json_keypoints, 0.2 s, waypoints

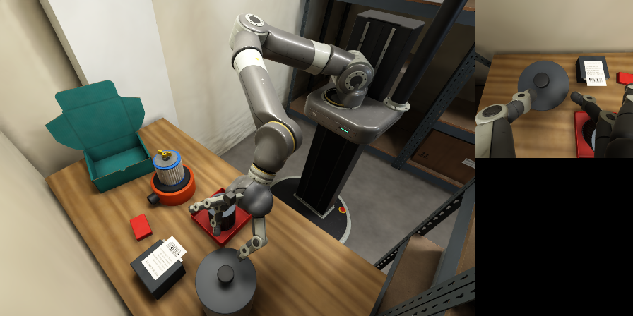R 725 132 245, 60 10 -79, 8 -99 -7, 65, tips 0 -45 176, 30 125 157, 0 43 178, -30 125 157. Base. Camera 884 342 811, -46 -52 -72, -76 65 1
{"arm": {"points": [652.7, 120.3, 340.3, 721.5, 174.5, 248.0, 728.0, 90.2, 242.1], "thumb": [0.0, -45.0, 175.8], "index": [30.3, 124.7, 156.9], "middle": [0.0, 43.0, 178.2], "ring": [-30.3, 124.7, 157.0]}, "base": [0.0, 0.0, 0.000]}

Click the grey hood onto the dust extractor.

{"arm": {"points": [653.1, 146.7, 330.4, 718.2, 206.5, 238.8, 738.2, 123.8, 238.4], "thumb": [0.0, -45.2, 175.8], "index": [30.3, 125.1, 156.4], "middle": [0.0, 42.9, 178.3], "ring": [-30.3, 124.0, 157.4]}, "base": [-0.1, 0.0, -0.001]}
